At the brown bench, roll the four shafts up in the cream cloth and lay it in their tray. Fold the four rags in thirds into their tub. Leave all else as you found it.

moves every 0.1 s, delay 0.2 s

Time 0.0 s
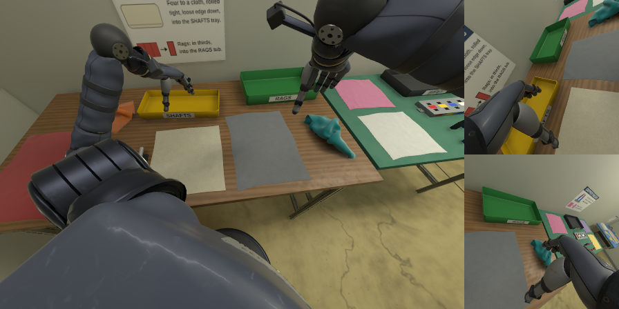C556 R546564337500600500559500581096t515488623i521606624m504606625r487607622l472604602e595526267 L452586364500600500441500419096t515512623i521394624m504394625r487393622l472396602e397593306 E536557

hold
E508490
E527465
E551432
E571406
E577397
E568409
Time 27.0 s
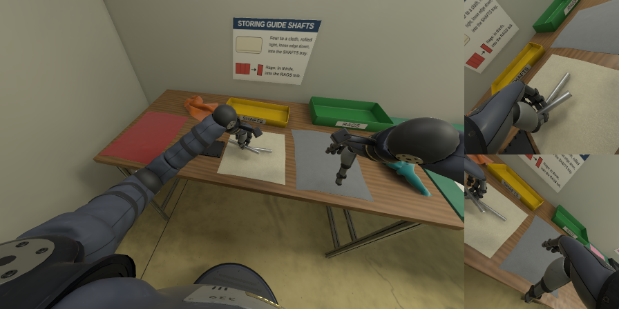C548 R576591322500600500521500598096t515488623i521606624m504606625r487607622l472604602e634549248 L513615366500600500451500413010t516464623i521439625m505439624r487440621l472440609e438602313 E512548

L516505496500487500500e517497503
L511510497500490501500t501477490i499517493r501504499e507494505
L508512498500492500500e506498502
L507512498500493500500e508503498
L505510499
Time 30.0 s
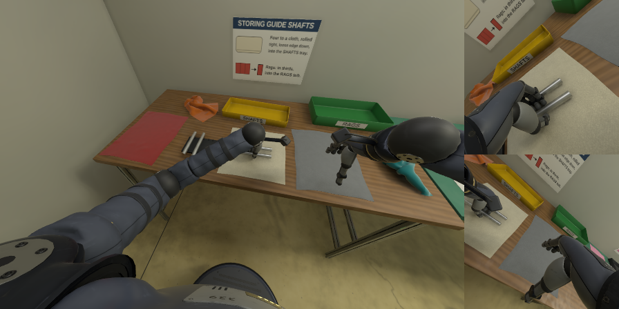C548 R576591322500600500521500598096t515488623i521606624m504606625r487607622l472604602e634549248 L524625364500600500480500402018t516468623i522435625m504436624r488436621l472436609e448604312 E512548

L500492500t500503501r500498500
L500488500m500499500
L500487500m500499500
L500487500
L500487500t500501500
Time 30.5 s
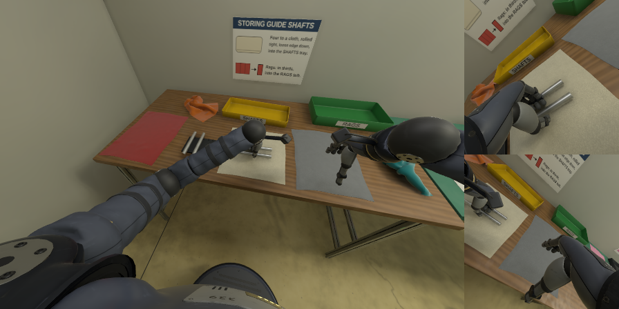C548 R576591322500600500521500598096t515488623i521606624m504606625r487607622l472604602e634549248 L524621364500600500480500402022t516471624i521434625m504435625r488434621l472432609e448602313 E512548

L494490501500504500500
L484494503500511500500
L476498505500517500500m500499500
L473499506500518500500
L473499506500518500500
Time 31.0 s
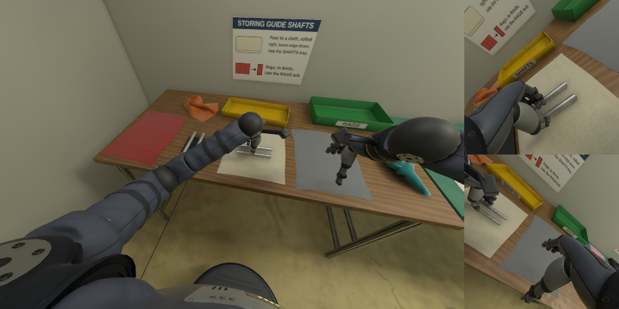C548 R575591322500600500521500598096t515488623i521606624m504606625r487607622l472604602e634549248 L519616365499600500470500405023t515472624i521434625m504434625r488434621l472432609e441601314 E512548

L475499506500518499500e466494498
L475499506500518499500t500501500r500499500l500499500
L474498506500518500500
L473499506499518500500
L474499506499518500500
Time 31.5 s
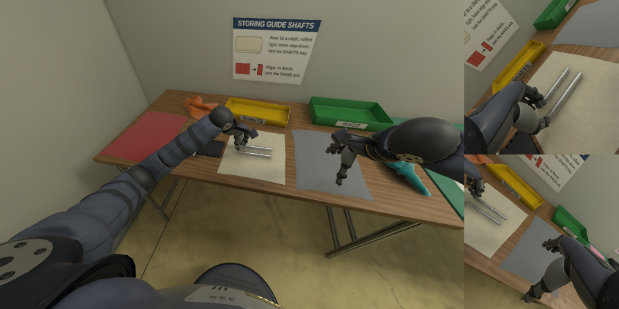C548 R576591322500600500521500598096t515488623i521606624m504606625r487607622l472604602e634549248 L507616368500600500443500418023t515472624i521434625m504434625r488434621l472432609e427599313 E512548

L474499506500518500500i500499500
L474498506500518500500
L474499506500518500500
L474499505500518500500
L474499505500518500500t500501500m500499500r500499500l501499500
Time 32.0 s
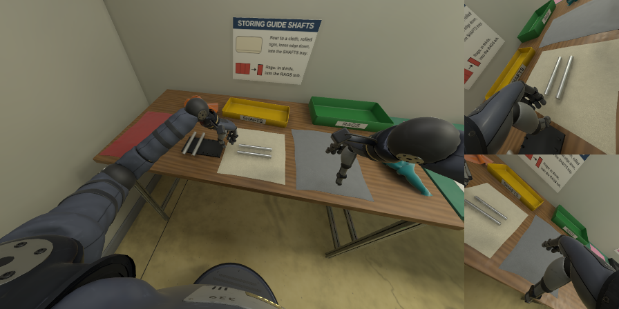C548 R576591322500600500521500598096t515488623i521606624m504606625r487607622l472604602e634549248 L492615371500600500417500444025t515473624i521433625m504434625r488433621l472431609e413594311 E512548

L474499506500518500500
L474499506500518500500
L474499506500518500500
L475499506500518500500i500499500
L474498506500518500500
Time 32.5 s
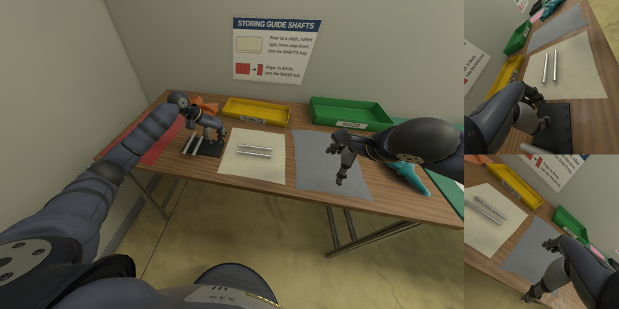C548 R576591322500600500521500598096t515488623i521606624m504606625r487607622l472604602e634549248 L478615374500600500403500475026t515474624i521433625m504433625r488432621l473430609e409590311 E512548

L474499505499518500500
L474499506500518500500
L479501505500516501500
L486505503500511501500
L492509501500507500500
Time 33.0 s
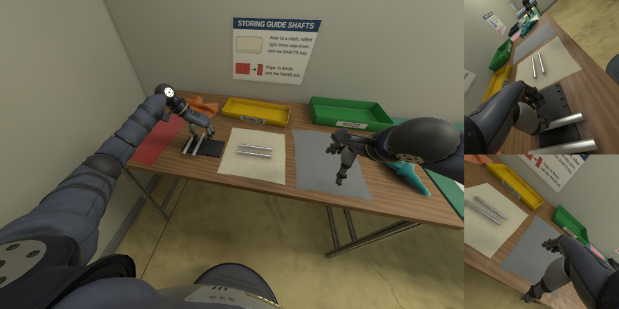C548 R576591322500600500521500598096t515488623i521606624m504606625r487607622l472604602e634549248 L464614377501600500400501508026t515474624i521432625m504433625r488432621l473430609e409585314 E512548

L494510501500505500500
L495509501500504500500
L498508501
L499508500
L500507500
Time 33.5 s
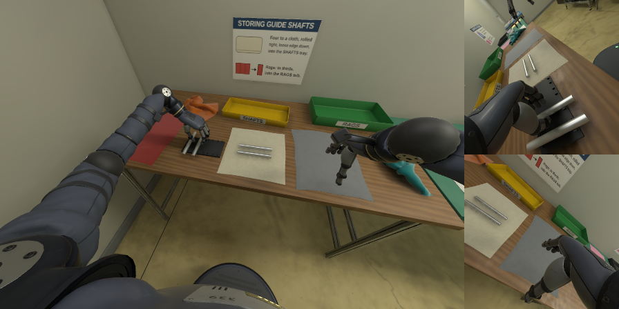C548 R576591322500600500521500598096t515488623i521606624m504606625r487607622l472604602e634549248 L460619378501600500402501519026t515474624i521432625m504433625r488432621l473430609e411585314 E512548

L500507500
L500507500
L500505500
hold
L500501499
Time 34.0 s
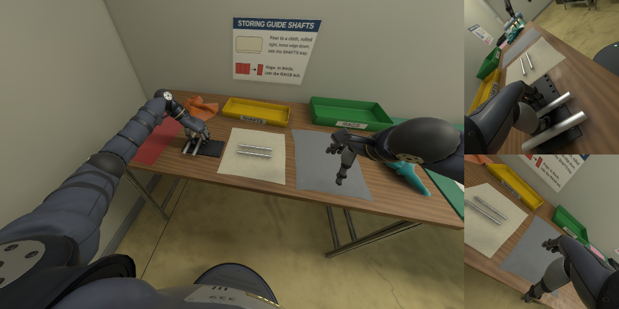C548 R576591322500600500521500598096t515488623i521606624m504606625r487607622l472604602e634549248 L460623378500600500402500519026t515474624i521432625m504433625r488432621l473430609e411587314 E512548

Lt500497500i500503500m500503500r500503500l500503500
Li500501500m500501500
Lt501487497i500506499m500503499
Lt502476492i499512497m500506498
Lt503472489i499515495m500508497
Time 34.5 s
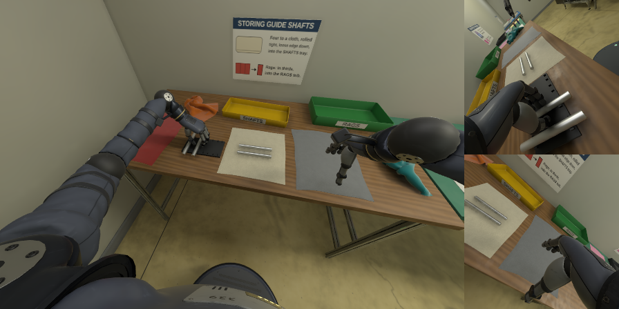C548 R576591322500600500521500598096t515488623i521606624m504606625r487607622l472604602e634549248 L460623378500600500402500519022t515471624i521434625m504434625r488435621l473433609e411587314 E512548

Lt502482493i499511496m500506498r500504500l500504500
Lt502484494m500507498r500505500l500505500
Lt503480491i500514495m500508497
Lt503478490i500514495r500504499
Lt503476489i500515495m500509497r500504498l500502500
